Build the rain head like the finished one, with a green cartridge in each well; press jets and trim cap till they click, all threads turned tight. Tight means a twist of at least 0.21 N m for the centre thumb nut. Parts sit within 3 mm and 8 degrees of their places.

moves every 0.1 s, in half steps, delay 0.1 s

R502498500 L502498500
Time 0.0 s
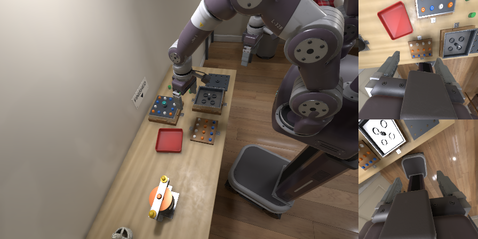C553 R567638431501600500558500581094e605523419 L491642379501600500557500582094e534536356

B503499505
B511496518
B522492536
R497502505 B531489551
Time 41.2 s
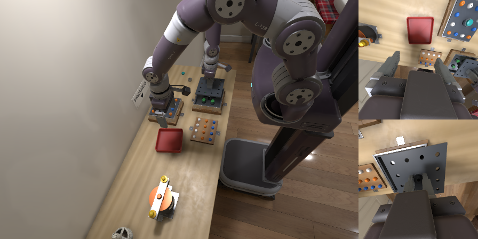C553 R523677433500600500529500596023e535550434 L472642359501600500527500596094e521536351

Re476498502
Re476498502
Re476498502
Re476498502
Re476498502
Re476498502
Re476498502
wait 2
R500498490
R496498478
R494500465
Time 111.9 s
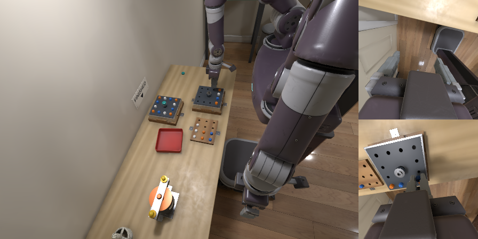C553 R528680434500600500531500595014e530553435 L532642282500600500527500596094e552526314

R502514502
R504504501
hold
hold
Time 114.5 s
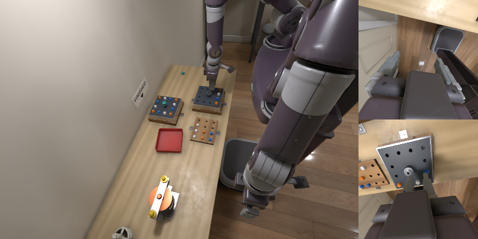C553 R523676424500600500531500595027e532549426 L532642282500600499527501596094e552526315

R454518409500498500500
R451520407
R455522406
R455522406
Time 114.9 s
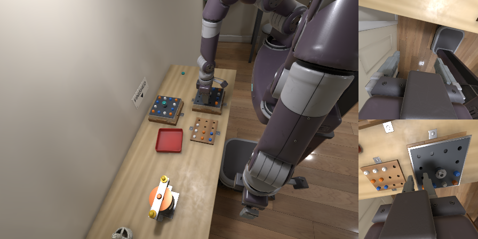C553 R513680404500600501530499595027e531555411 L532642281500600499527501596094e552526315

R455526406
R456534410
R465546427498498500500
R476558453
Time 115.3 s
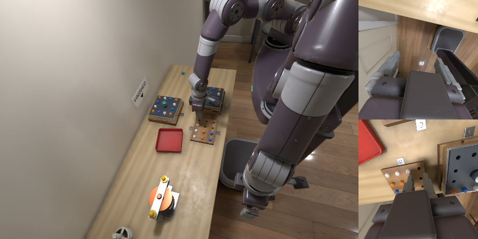C553 R504688385501600501529499596027e530567400 L532642281500600499527501596094e552526315

R488556478
R497540492
R500522500
hold
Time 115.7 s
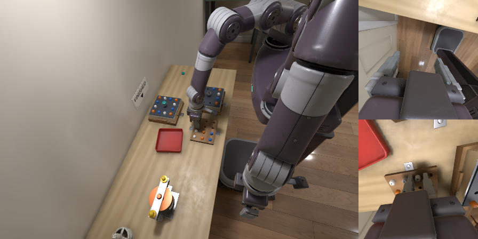C553 R502697382501600500529499596027e528576397 L532642282500600500527501596094e552526315

R502502502
hold
R502500502500500500473
hold
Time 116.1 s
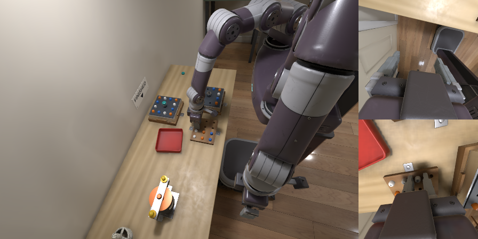C553 R502697382501600500529500596025e528577397 L532642281500600500527500596094e552526315

hold
hold
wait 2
R502486502
R503474506
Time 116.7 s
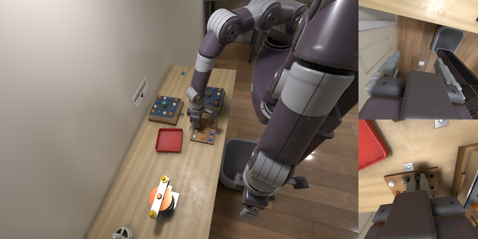C553 R502697382500600500529500596013e528576398 L532642281500600500527500596094e552526315

R511466518
R524466534
R538462556500502500500
R549458575500502500500
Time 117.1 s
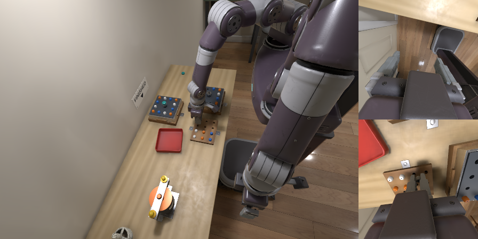C553 R505690387500600500529500596013e529566402 L532642281500600500527500596094e552526315

R555456584
R555460582
R547472571
R536486555502502500500
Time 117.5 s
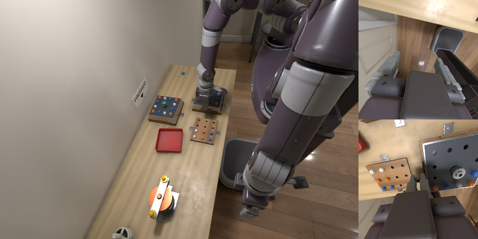C553 R516681404500600499530501595013e532555412 L532642282500600500527500596094e552526315

R522502533
R509512515
R503512506
hold
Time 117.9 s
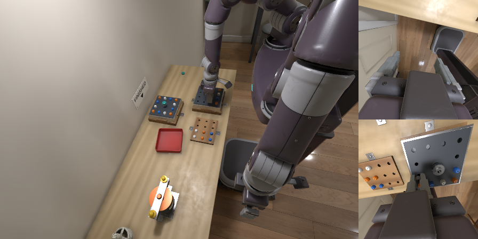C553 R520682410500600500530500595013e531556414 L532642281500600500527500596094e552526315

hold
hold
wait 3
R502504502
R504508501
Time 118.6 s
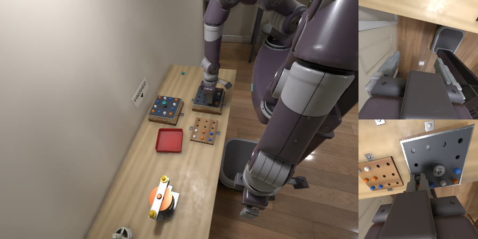C553 R520683410500600500530500595013e531556414 L532642281500600500527500596094e552526315

R504512501498500500500
R502512502
hold
R500500500
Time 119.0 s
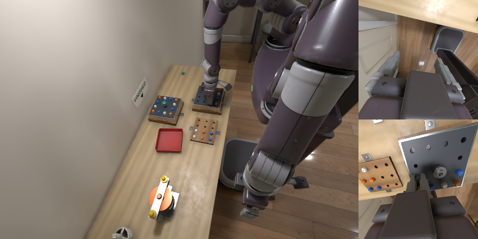C553 R520685410500600500531500595013e530558414 L532642281500600500527500596094e552526315

hold
hold
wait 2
R502500502500500500513
hold
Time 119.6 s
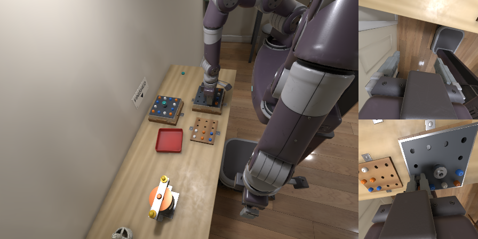C553 R520685410500600500530500595016e529558414 L532642281500600500527500596094e552526315

hold
hold
R502490502
R502478502
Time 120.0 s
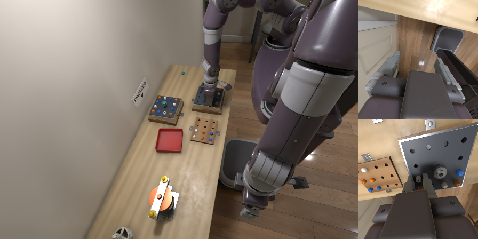C553 R520685410500600500531500595026e530558414 L532642281500600500527500596094e552526315

R499472496
R494476489
R482490469
R467506441
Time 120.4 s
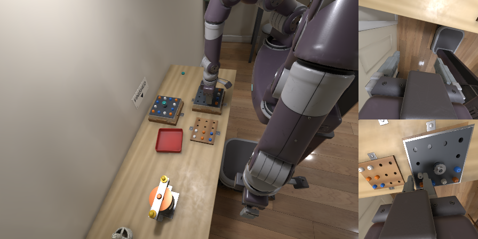C553 R518680407500600500531500595026e532554412 L532642282500600500527501596094e552526315

R456518420
R451524413498498500500
R450526411498498500500
R452526411
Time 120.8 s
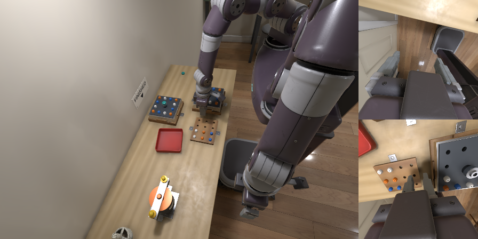C553 R508685388500600500530499595026e531563401 L532642281500600500527500596094e552526315

R456526420
R464524435498498500500
R476524455
R488528478
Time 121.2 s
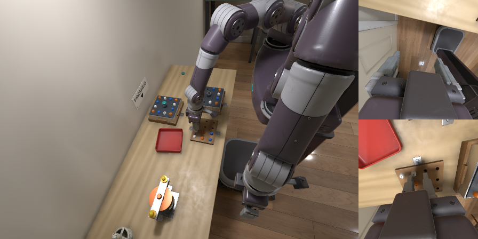C553 R500691374501600500529499596026e530574394 L532642281500600500527501596094e552526315

R497530494
R500526500
R500518502
hold
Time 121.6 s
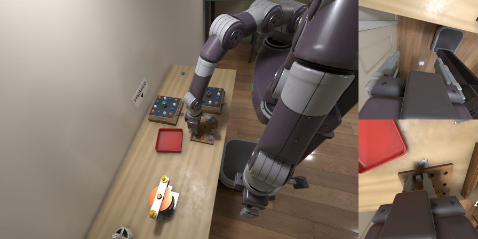C553 R499697373501600500529500596026e529580393 L532642281500600500527500596094e552526315

R502500502
hold
R502498502500500502474
hold
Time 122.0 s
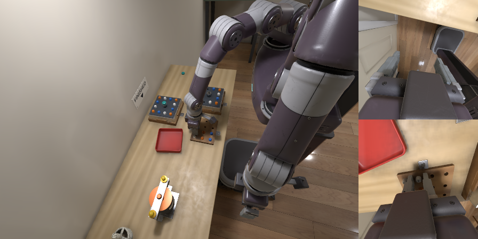C553 R499697373500600500529500596021e529580393 L532642281500600500527500596094e552526315

R502500502500500500500
hold
hold
hold
R502484502
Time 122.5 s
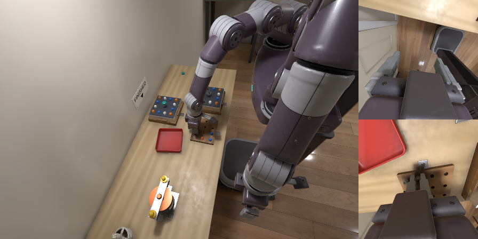C553 R499697373500600500529500596014e529580393 L532642281500600500527500596094e552526315

R503468508
R512454532
R520450559
R528454580
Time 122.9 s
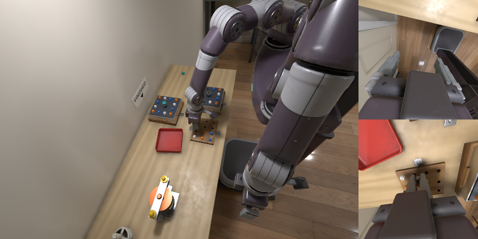C553 R501689379500600499529501596014e530570397 L532642281500600500527500596094e552526315

R533462596
R534468602502502498500
R534470602
R533470600
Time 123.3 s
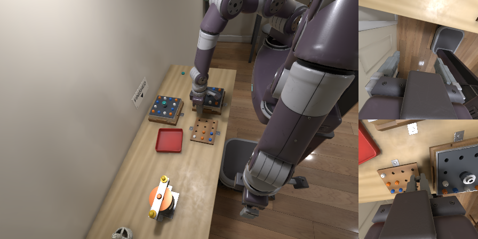C553 R508681400500600499530501595014e530558410 L532642282500600500527500596094e552526315

R533470600
R533470600
R534470602502502500500e504462570 Le500500502
R533478600
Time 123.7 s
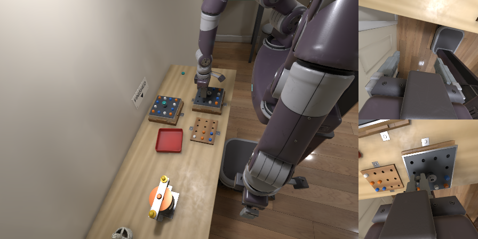C553 R515675421500600499530501595014e532550425 L532642281500600500527500596094e552526315

R530492594
R524518571
R516538544
R506540521
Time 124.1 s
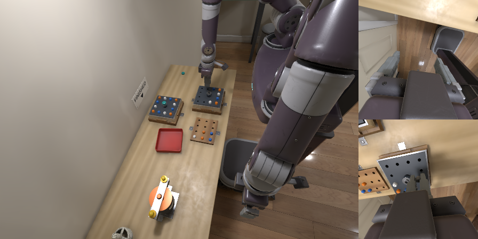C553 R520678436501600500531500595014e530551436 L532642282500600500527500596094e552527315

R504530510e495530509 Le500500498
R501514504e503514504
R502502502e502502502
Re500498500
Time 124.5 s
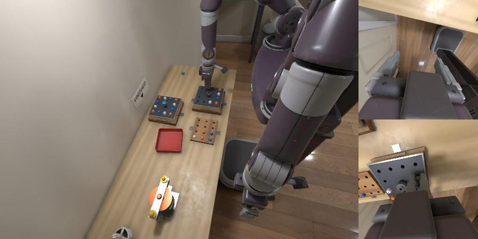C553 R520682437500600500531500595014e529555437 L532642281500600500527500596094e552526315

hold
hold
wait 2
R502506500e506508499 Le500500498
R502512500e502512500
